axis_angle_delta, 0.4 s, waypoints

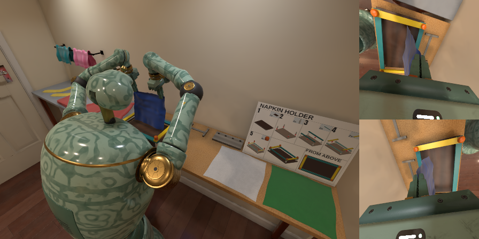R 525 61 272, 20 -2 -98, -98 -2 -20, 2. L 527 266 266, 20 -8 -98, 98 3 20, 2. Base. Camera -130 -466 687, 70 43 -57, 52 -85 0

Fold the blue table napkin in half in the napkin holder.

right position: 1.4 -0.1 0.2; rotation: -0.18 -0.98 0.06 0.8; gripper: 0.3
left position: 1.3 0.1 0.0; rotation: 0.07 -0.94 0.33 0.4; gripper: 0.0
base: 0.0 0.0 0.0
